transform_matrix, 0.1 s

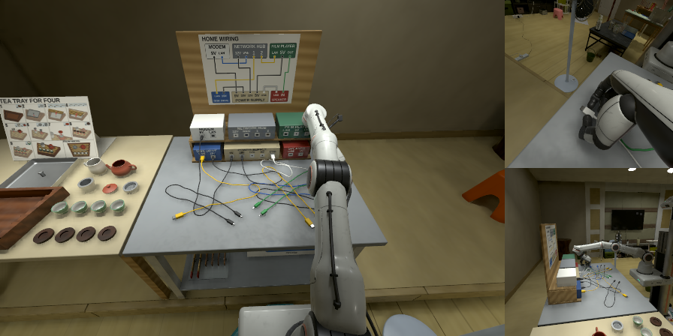R 703 -259 -2, 12 -29 -95, -98 -21 -6, 6, tips 24 46 154, 26 85 156, 9 61 101, -14 57 90, -30 56 81. Base. Head -2 42. Camera 26 153 651, 74 -3 -67, -3 -100 0
matrix: 0.186 -0.975 0.117 0.703 -0.933 -0.213 -0.290 -0.259 0.308 -0.055 -0.950 -0.002; gripper: 0.006; thumb: 0.024 0.046 0.154; index: 0.026 0.085 0.156; middle: 0.009 0.061 0.101; ring: -0.014 0.057 0.090; little: -0.030 0.056 0.081
base: 0.000 0.000 0.000
head: -0.034 0.732

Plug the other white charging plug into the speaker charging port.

matrix: 0.182 -0.976 0.116 0.704 -0.934 -0.209 -0.291 -0.259 0.308 -0.055 -0.950 -0.002; gripper: 0.007; little: -0.030 0.056 0.082
